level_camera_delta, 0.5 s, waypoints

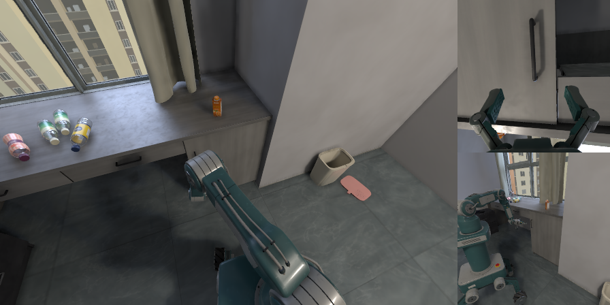R -177 838 575, -17 37 91, -98 0 -18, 70. Base. Head 0 50. Camera 1040, 0 77 64, 100 0 0

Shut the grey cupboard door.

R501498493500500500500 B500500500 E499500
